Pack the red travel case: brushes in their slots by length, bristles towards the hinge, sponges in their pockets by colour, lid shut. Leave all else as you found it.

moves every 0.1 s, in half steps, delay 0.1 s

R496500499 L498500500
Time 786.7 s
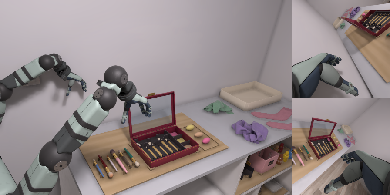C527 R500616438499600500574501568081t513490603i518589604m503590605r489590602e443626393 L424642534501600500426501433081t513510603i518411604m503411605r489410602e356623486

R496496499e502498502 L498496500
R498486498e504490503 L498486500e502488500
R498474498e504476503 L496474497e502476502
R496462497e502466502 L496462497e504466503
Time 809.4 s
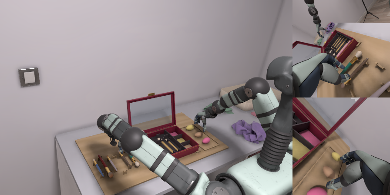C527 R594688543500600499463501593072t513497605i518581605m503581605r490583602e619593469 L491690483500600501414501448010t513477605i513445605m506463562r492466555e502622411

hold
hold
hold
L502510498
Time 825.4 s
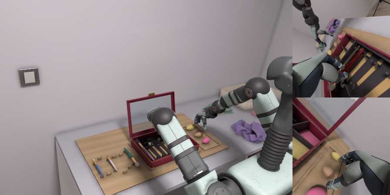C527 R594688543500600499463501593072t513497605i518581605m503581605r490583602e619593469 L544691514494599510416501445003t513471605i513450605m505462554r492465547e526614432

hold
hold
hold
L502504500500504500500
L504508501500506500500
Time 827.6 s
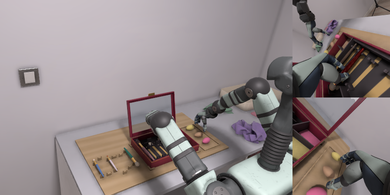C527 R594688543500600499463501593072t513497605i518581605m503581605r490583602e619593469 L545697514498600506415501447005t513473605i513448606m505462554r492465547e526620435

L501492496
L500484498i500499500m500500502r500501502
L500472498r500501504
L495458493500490500500i499500500m500502504r500502505
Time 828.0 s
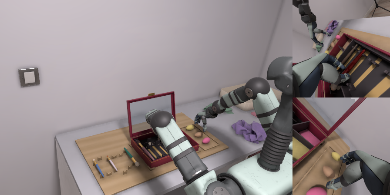C527 R594688543500600499463501593072t513497605i518581605m503581605r490583602e619593469 L544694514498600506415501448009t513476605i513446606m505462555r492465548e526619435

L489452488500478498500m500500503r500501505
L474460480500456498500m500500502r500500504
L461474474498434498500m500500502
L457486472499424496500m500500502e482460453
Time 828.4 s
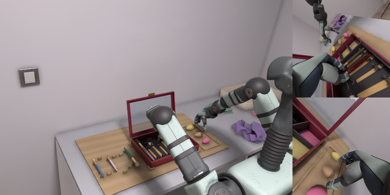C527 R594688543500600499463501593072t513497605i518581605m503581605r490583602e619593469 L540686511498600505430502428009t513476605i513445606m505463558r492466554e525611429

L459494472501420496500r500500501e489468460
L461498474498420498500m500500502e502470472
L465498477498420498500e512474484
L467496477498420498500m500500502e521478493
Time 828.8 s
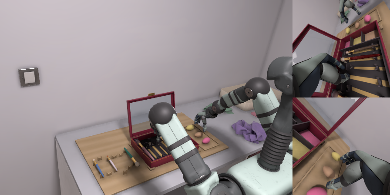C527 R594688543500600499463501593072t513497605i518581605m503581605r490583602e619593469 L531685506499600503483502401009t513476605i513445606m505463560r492466555e523602420

L465496475498420498500e528482502
L461496474500418498500e531486510
L459500472500418500500m500500501
L459500472498418500500
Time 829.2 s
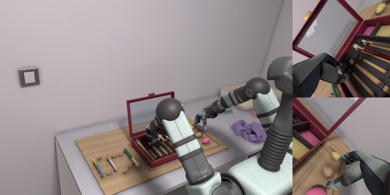C527 R594688543500600499463501593072t513497605i518581605m503581605r490583602e619593469 L523684501500600502543502410009t513476605i513445606m506463562r492466555e528597419

L459500472498420500500
L459502472500420500500
L459502472500418500500
L459502474500418500500
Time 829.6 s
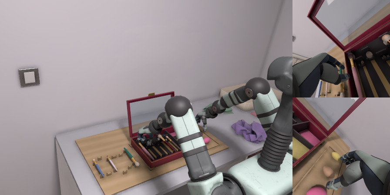C527 R594688543500600499463501593072t513497605i518581605m503581605r490583602e619593469 L514685495501600501587500451009t513476605i513445606m506463562r492466555e536598424

L461506474500420500500
L465508475500424500500
L471510478500430500500
L480510483500448500500
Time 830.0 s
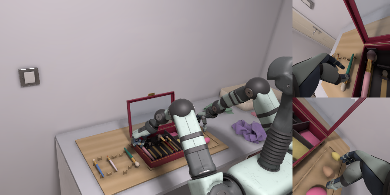C527 R594688543500600499463501593072t513497605i518581605m503581605r490583602e619593469 L506686490501600502600499508009t513476605i513445606m506463562r492466555e540604433

L489508490500470500500
L495504493500486500500
hold
hold
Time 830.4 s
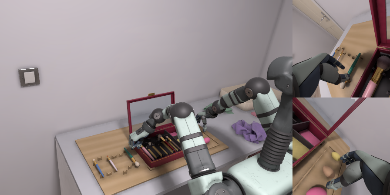C527 R594688543500600499463501593072t513497605i518581605m503581605r490583602e619593469 L503688488501600502596499528009t513476605i513445606m506463562r492466555e542610438

hold
hold
L497506495500492500500t500501500i500499500
L491516493500482500500
L487526488498470500500e516542528
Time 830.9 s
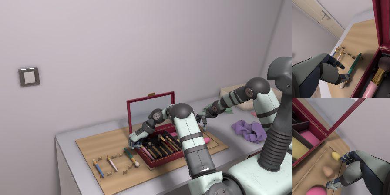C527 R594688543500600499463501593072t513497605i518581605m503581605r490583602e619593469 L503689488501600502595499532009t513476605i513445606m506463562r492466555e542611439

L484534486498462502500e520554533
L487536488500472502500e509548525
L493536491
L497528494
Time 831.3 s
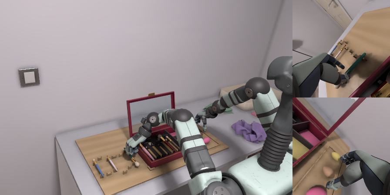C527 R594688543500600499463501593072t513497605i518581605m503581605r490583602e619593469 L500697486500600501586500552010t512477605i513445606m506463562r492466555e544620444

L501518496
L501508496
L501502496
hold
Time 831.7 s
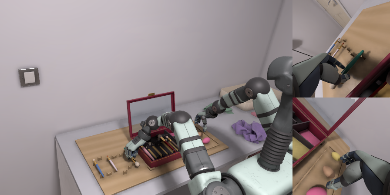C527 R594688543500600499463501593072t513497605i518581605m503581605r490583602e619593469 L499700486500600501586500552010t512477605i513445606m506463562r492466555e543623445

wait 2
Lt500495500i500505500
Lt500493500i501506500
Li501507500
Lt500494500i501507500
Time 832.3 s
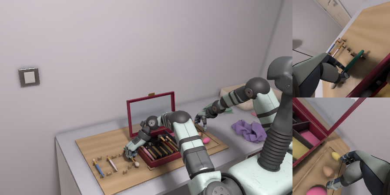C527 R594688543500600499463501593072t513497605i518581605m503581605r490583602e619593469 L499700486500600501586500552004t513472605i513449606m506463562r492466555e543622444

Lt500496499i500504499
Lt501492497i501508497m500500499r500500499
Lt501488495i502512495m500500497r500500497
Lt501487495i502512495
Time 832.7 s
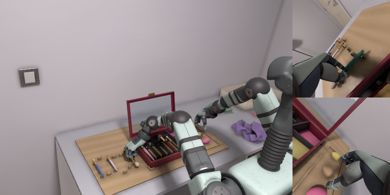C527 R594688543500600499463501593072t513497605i518581605m503581605r490583602e619593469 L499700486500600501586500552002t513471605i513450606m506463562r492466555e543622444

Lt501488496m500500497
Lm500500497r500500498
Lr500500498
hold
Lm500500497r500500498
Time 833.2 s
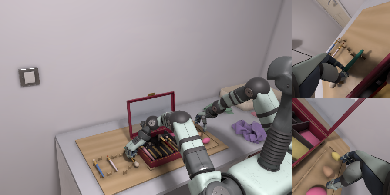C527 R594688543500600499463501593072t513497605i518581605m503581605r490583602e619593469 L499700486500600501586500552001t512471604i513451605m506463557r492466551e543622444

L500492498t501490497i501510497r500500498
L500478498t501491497i501509497r500500498
L503458496500508500500t501492497i501508497m500500498r500499498
L503442496500524500500t501492498
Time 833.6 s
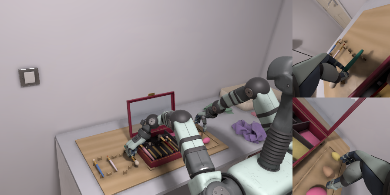C527 R594688543500600499463501593072t513497605i518581605m503581605r490583602e619593469 L499697486500600501586500551001t512471604i513451606m506463555r492466549e544622444

L508440501500546500500t501493498m500499499
L519454507500568500500i501507498r500499499
L528470514500580500500r500499500
L532484516500584500500
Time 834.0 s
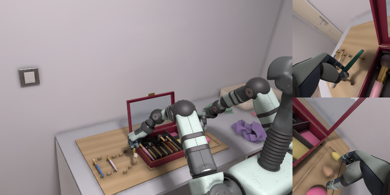C527 R594688543500600499463501593072t513497605i518581605m503581605r490583602e619593469 L502687487500600501599500513002t513471604i513451605m506462554r492465547e543607436

L532492516502584500500
L532496516502584498500m500500501
L532498516500586498500
L532498516500586500500
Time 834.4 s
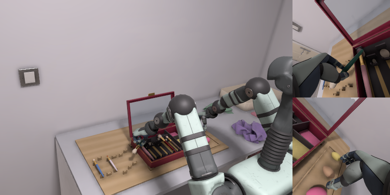C527 R594688543500600499463501593072t513497605i518581605m503581605r490583602e619593469 L509685492500600501587501451002t513471604i513451605m506462554r492464548e538596425

L534498519502584500500
L536498519502584502500
L536500519501586504500
L538500519501586504500
